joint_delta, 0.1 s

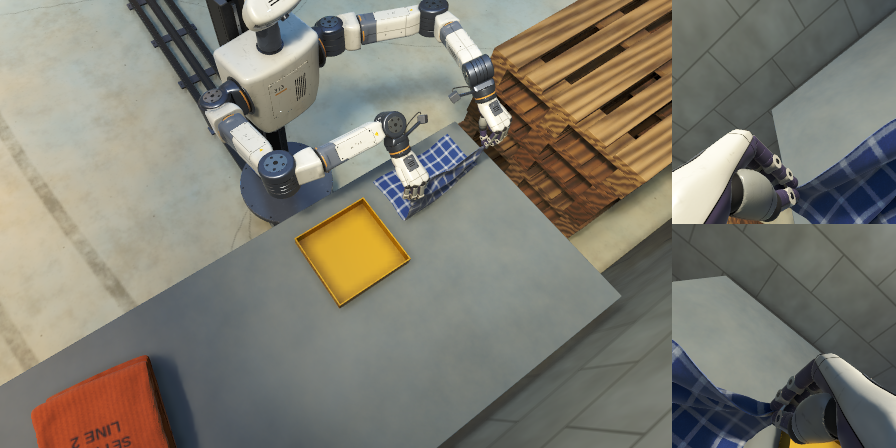R joints 103 8 -90 86 53 -89 85, 633 46 953, 21 -3 -98, 97 -15 21, 0, tips 14 41 125, 22 53 126, 3 52 125, -12 47 122, -27 49 110. L joints 99 60 -84 90 74 -58 26, 670 330 963, 20 -3 -98, -97 14 -21, 0, tips 16 -38 126, 22 -51 126, 4 -47 126, -12 -47 121, -28 -49 110. Torso joints 527. Base. Camera 881 -526 2006, -28 29 -91, 68 73 2

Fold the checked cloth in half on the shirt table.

R501499501505500495504500t503519493i498487495m501495498r500500500l500500500 L506499504496505492495500t501479492i498512495m500505497r500500500l500500500 B500500500
